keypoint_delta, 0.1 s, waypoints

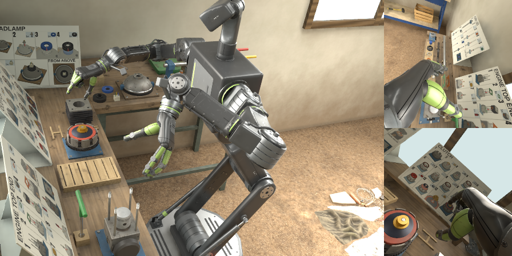R -334 971 1551, -38 87 -30, -67 -49 -57, 49, tips 15 3 124, 15 90 126, 7 44 75, -10 40 66, -22 39 60. L -45 756 934, -74 61 -29, -55 -29 78, 96, tips 15 12 123, 21 -106 124, 4 -106 125, -13 -107 122, -28 -104 102. Base. Camera 1186, 8 57 82, 99 -14 0

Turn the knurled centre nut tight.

done
